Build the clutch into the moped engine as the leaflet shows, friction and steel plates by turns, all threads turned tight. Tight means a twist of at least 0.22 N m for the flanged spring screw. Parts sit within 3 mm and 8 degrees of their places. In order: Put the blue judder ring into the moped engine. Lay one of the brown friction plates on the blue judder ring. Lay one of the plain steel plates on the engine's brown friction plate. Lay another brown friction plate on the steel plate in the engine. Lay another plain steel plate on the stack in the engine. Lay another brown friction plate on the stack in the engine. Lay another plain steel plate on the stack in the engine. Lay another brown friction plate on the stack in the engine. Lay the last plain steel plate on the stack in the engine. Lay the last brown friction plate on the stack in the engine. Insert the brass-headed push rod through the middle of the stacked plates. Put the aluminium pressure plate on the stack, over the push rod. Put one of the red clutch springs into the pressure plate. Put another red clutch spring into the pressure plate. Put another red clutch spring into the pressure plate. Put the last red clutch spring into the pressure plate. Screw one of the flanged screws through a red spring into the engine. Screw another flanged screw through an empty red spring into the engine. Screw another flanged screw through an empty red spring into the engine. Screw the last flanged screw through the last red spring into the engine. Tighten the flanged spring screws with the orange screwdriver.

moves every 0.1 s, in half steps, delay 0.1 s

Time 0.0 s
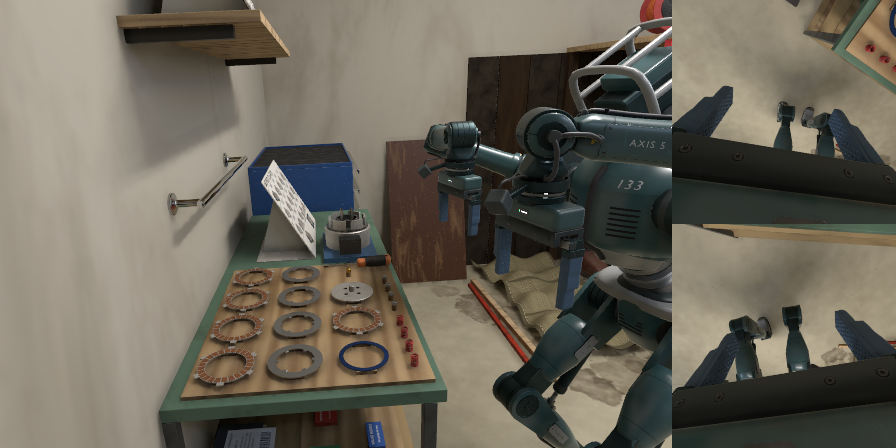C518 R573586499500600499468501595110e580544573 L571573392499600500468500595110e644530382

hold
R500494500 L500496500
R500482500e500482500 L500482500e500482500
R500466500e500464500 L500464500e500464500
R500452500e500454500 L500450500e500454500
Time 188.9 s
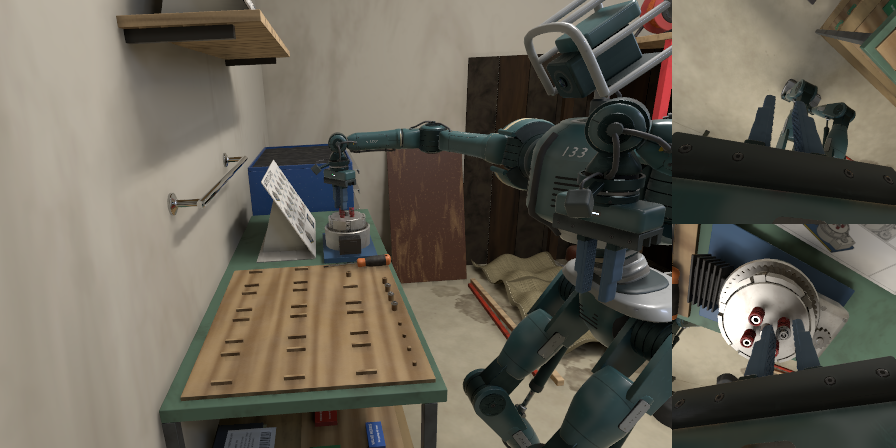C518 R503600603499600499427500568021e579545598 L587571380500600500456500590021e645546345

R501500502500378500500
R500500500498378501500e502494499
R500500500498376501500
R498498501499378503500
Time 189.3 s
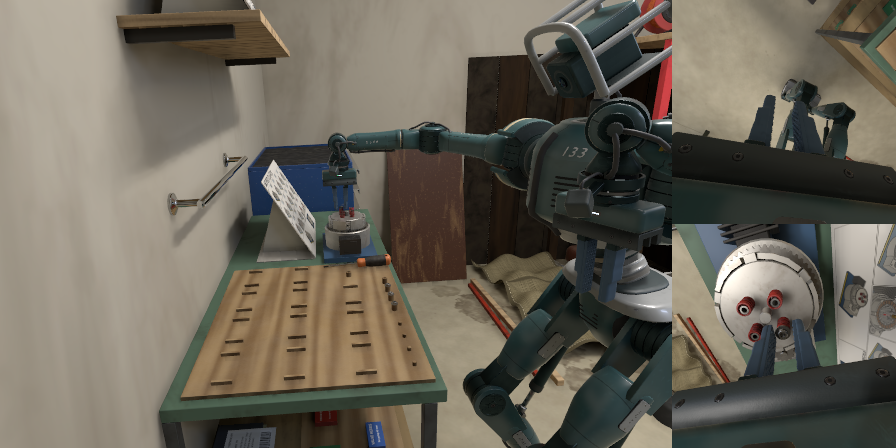C518 R503600603500600499403500474021e579544598 L587571380500600500456500590021e645547345

R500500500501378502500
R500500500500378500500
R500500500500378500500
R500500500498378501500
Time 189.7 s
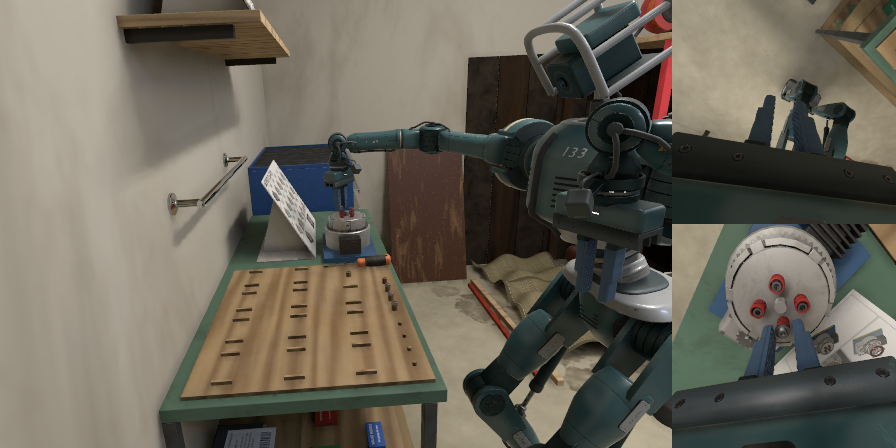C518 R503600603500600500450500413021e578545598 L587571380500600500456500590021e645546345

R500500500498378501500
R501500502498378501500
R500500500498378501500e502494499
R500500500499378503500
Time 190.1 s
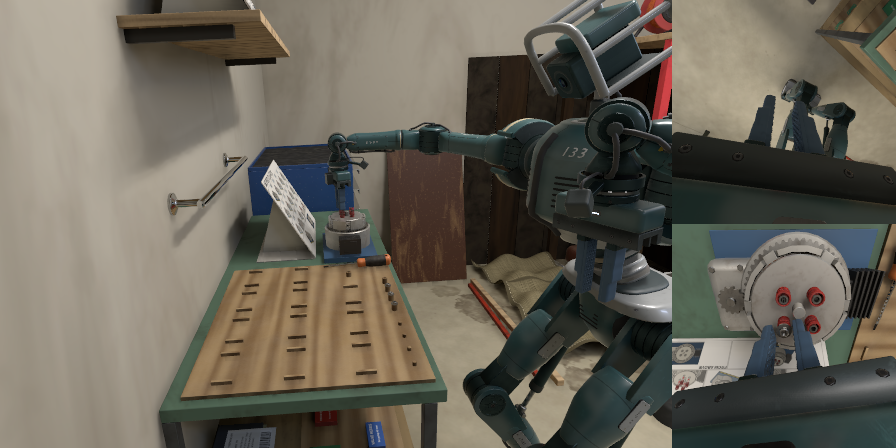C518 R503600603500600500537500407021e579546598 L587571380500600500456500590021e645546345

R500500500501376502500
R500500500500376500500
R500500500500378500500
R500500500498378501500
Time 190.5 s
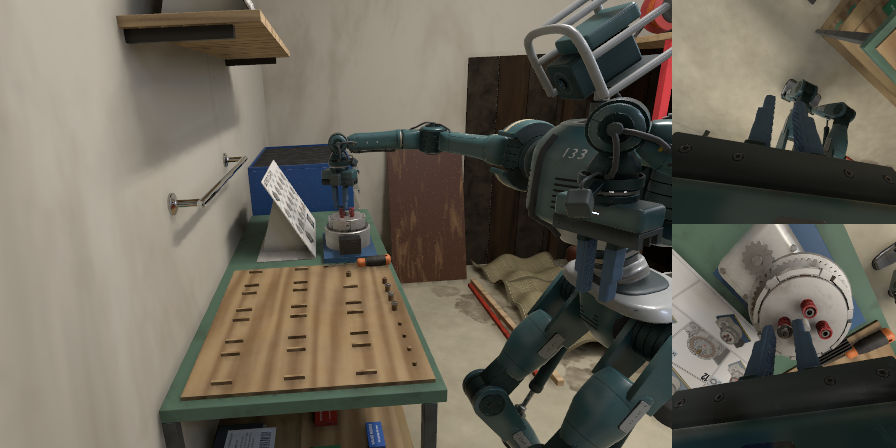C518 R503600603500600500596500471021e579545598 L587571380500600500456500590021e645547345

R500500500498378501500
R500500500500378500500
R500500500500378500500e502494499
R500500500500378500500
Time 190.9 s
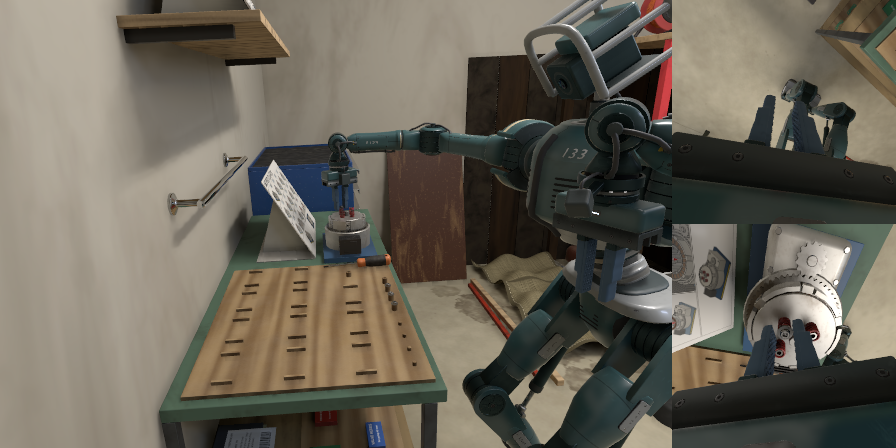C518 R503600603500600500575500566021e579546598 L587571380500600500456500590021e645547345

R500500500498386501500
R500502500500428500500
R500500500500480500490
R500500500500544500500
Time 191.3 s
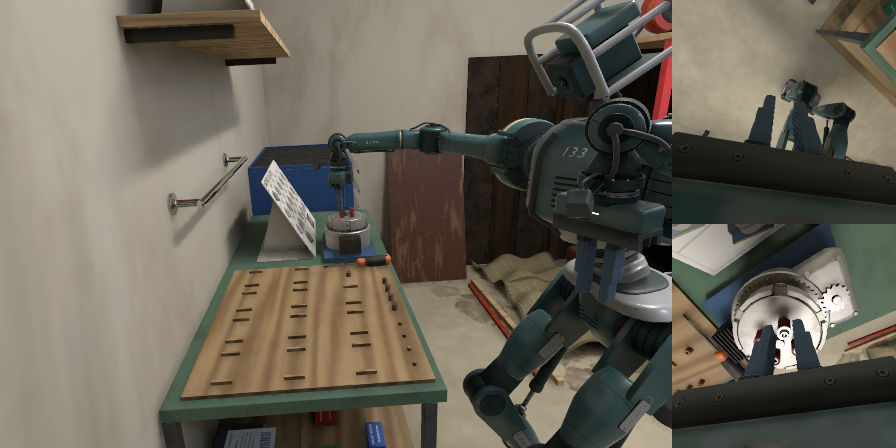C518 R503600603500600500521500598021e579546598 L587571380500600500456500590021e645546345

R500500500500596500500
R500500500500620500500
R499500498500622500493
R499500498502622499500e499494498
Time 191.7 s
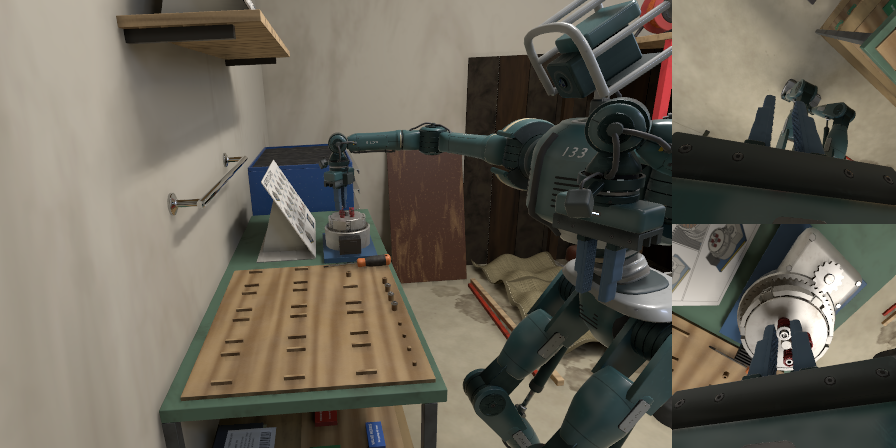C518 R503600603500600500569501572016e579546598 L587571380500600500456500590021e645546345

R499500498502622499504
R499500498500622500500
R498500497500622500500
R496500498500622500500
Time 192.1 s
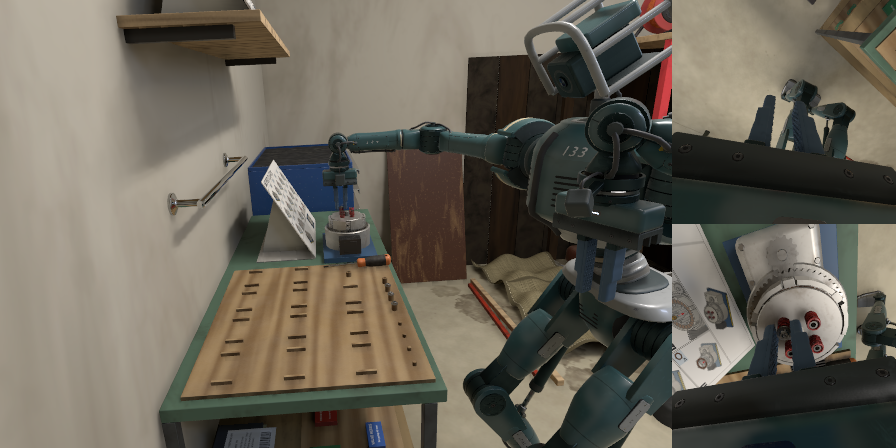C518 R504600603500600500600500490016e579545598 L587571380500600500456500590021e645546345

R496500498500622500500
R496498498500622500500
R496498498500622500500e499494498
R494498499501622502500
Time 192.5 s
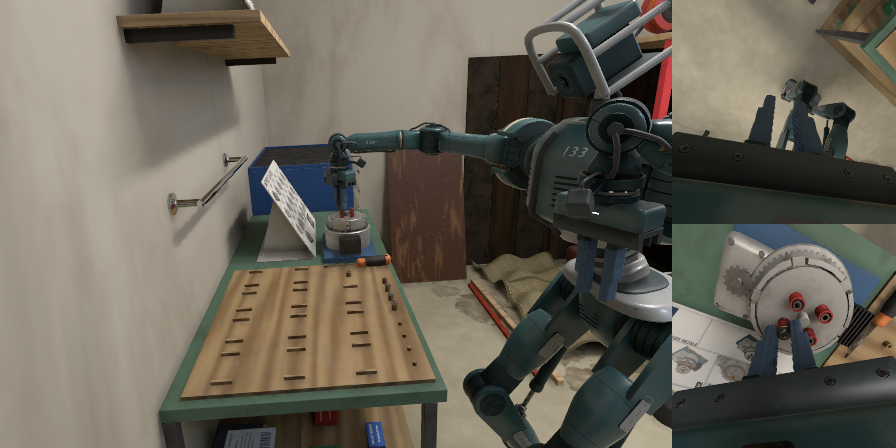C518 R504600603501600500554500416016e579546598 L587571380500600500456500590021e645546345

R494498499501622502500
R494498499501622502500
R496498500501622502500
R496498500503622501500
